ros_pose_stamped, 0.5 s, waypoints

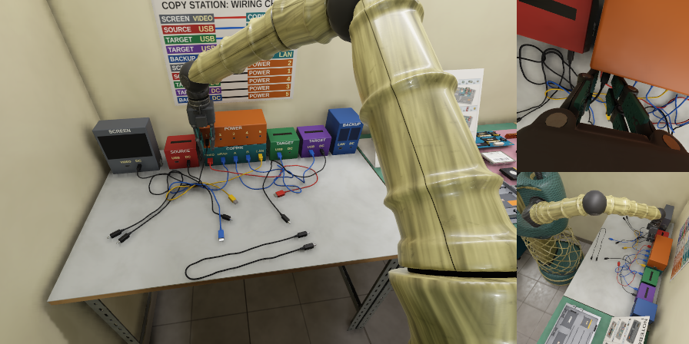R 882 -88 931, 5 -2 -100, -18 -98 1, 24. Base. Head -18 40. Camera 131 -27 1413, 73 -24 -64, -31 -95 0
pose: {position: {x: 0.8818, y: -0.0875, z: 0.9308}, orientation: {x: 0.995, y: -0.093, z: 0.025, w: 0.006}}
gripper: {position: 0.0239}
base: {forward: 0.0000, left: 0.0000, turn_left: 0.000}
head: {pan: -0.320, tilt: 0.699}

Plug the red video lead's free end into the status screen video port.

pose: {position: {x: 0.8690, y: -0.0860, z: 0.9531}, orientation: {x: 0.996, y: -0.088, z: 0.026, w: 0.006}}
base: {forward: -0.0003, left: 0.0000, turn_left: 0.000}
